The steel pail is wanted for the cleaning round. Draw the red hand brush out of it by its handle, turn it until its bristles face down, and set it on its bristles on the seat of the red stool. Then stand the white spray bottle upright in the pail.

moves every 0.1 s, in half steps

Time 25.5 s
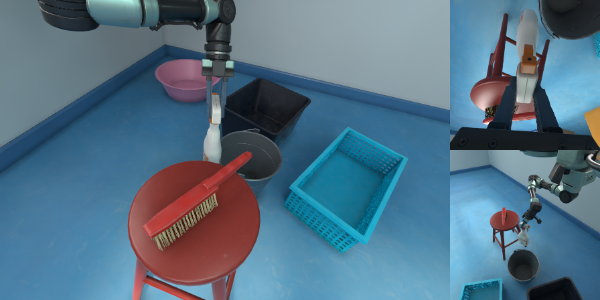C546 R504588372504591459599501513024e439522352

R573470559498468499500e590454499
R575492563498468499500e598478505
R574518562500468497500
R572540558501468498500
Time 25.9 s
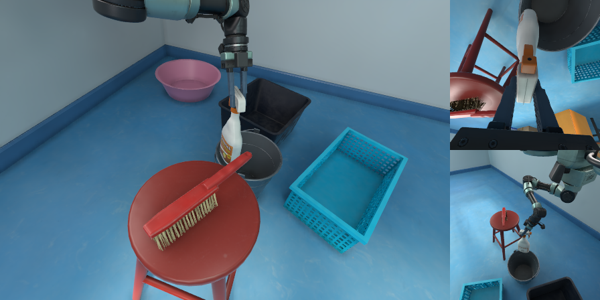C546 R520590385516591461593500537024e460518353

R565558550502470501500
R559570541502470501500
R550580534502472501500
R541586528502474501500e537550517
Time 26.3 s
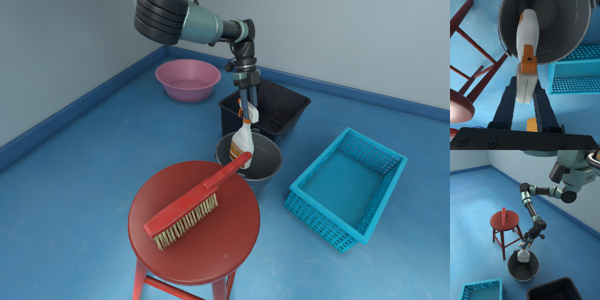C546 R533607394524591465582500557024e474526357

R535590523502476501500e527552515
R530594517502478501500e524550518
R523594512502480501500e522548521
R517596510500482503500e509560519
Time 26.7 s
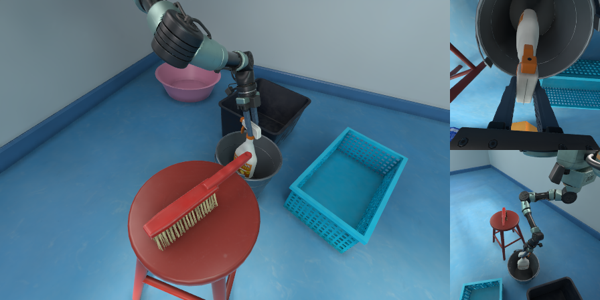C546 R540629398529591470572500570024e480538361

R513592509500482503500e503562520
R510586507502484501500
R506572505502488501500
R503556502499492502500
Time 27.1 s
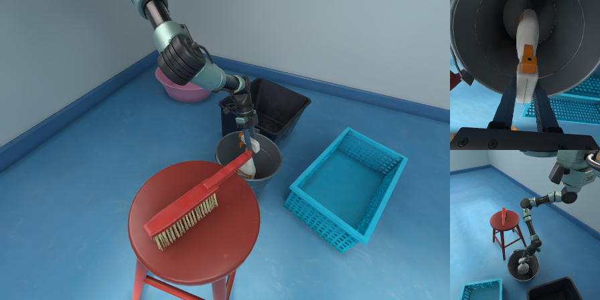C546 R542648399532591473564500577024e481549366

R502540501499494502500
R500528500500496500500
R497520500502496501500
R500516500
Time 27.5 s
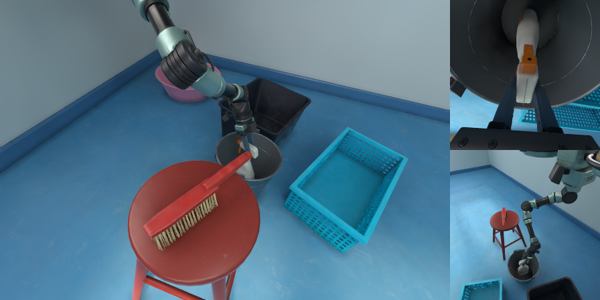C546 R542655399532591475561500579024e482553368

R499516502500498500500
R499516502
R499516502500496500500
R500514500
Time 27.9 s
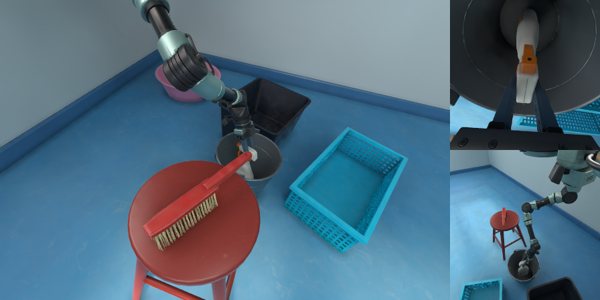C546 R542660399533591475559500581024e482556370

R500510500
R502506501
R500504500500498500500
hold
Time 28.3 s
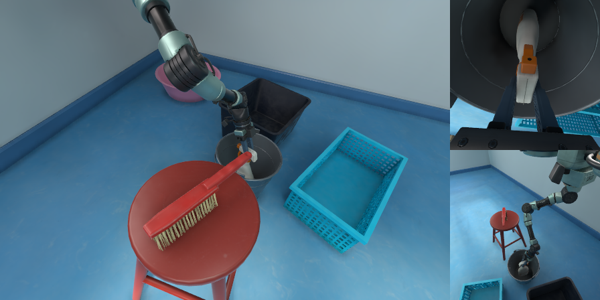C546 R542661399533591475558501581024e483556370

hold
R500506500500500500536
hold
hold
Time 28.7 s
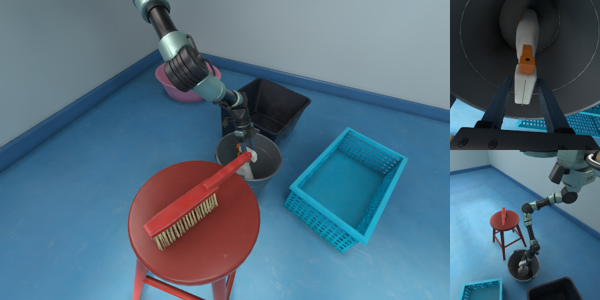C546 R543662399533591475558501581049e483556370

R497498500500500500519
R493486502
R491472506500500500503e489490487
R490456507
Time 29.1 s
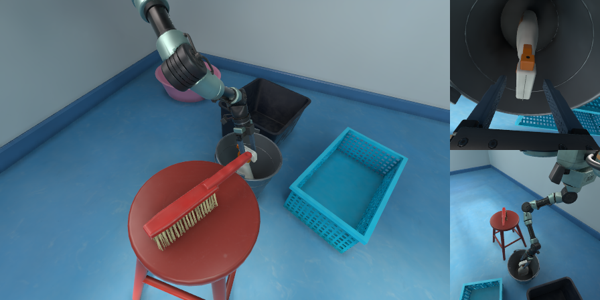C546 R541657400533591476558501581064e482555369

R488442509500500500506
R488428509
R488420509500500500507
R491416508e493454480
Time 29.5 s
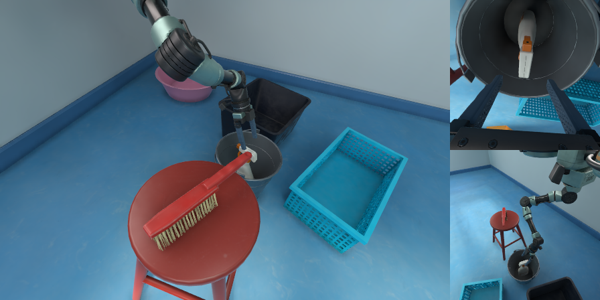C546 R538641402534591476558500581077e481546364

R492420504500502500503e490460483
R495434504
R495452504
R497474500
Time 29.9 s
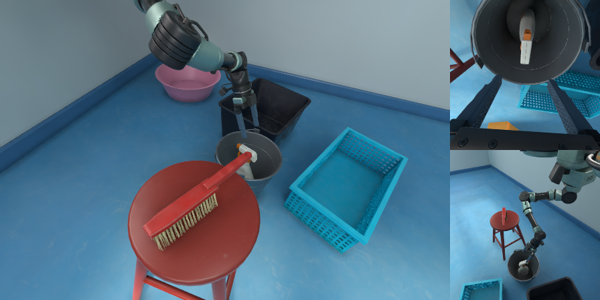C546 R537627403534591476559500581080e479538361

R500492500
hold
hold
hold
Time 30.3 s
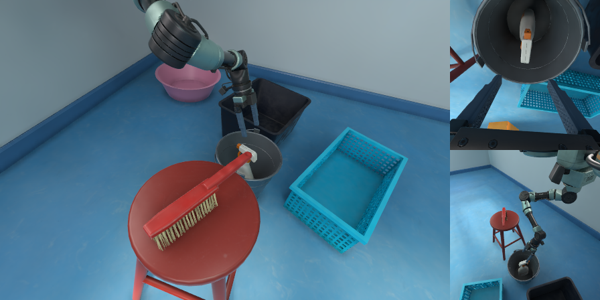C546 R537627403533591475559500581080e479538361

hold
hold
hold
hold
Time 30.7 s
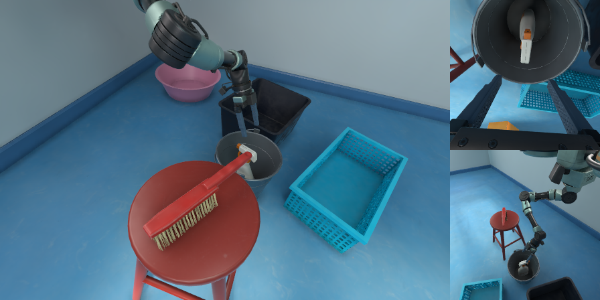C546 R537627403533591475559500581080e479538361

done
